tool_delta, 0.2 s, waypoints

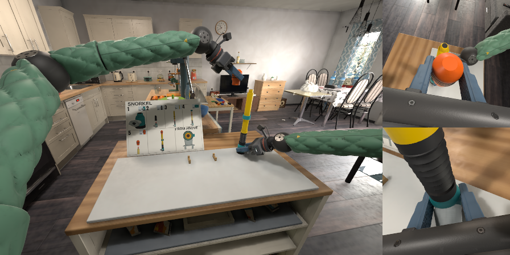R 265 425 671, -65 50 57, 66 0 75, 39. L 196 59 651, 77 62 14, 17 0 -99, 38. Camera 465, 0 41 91, 100 0 0

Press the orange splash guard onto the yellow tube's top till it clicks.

R499500500500500500462 L511499518500500500462
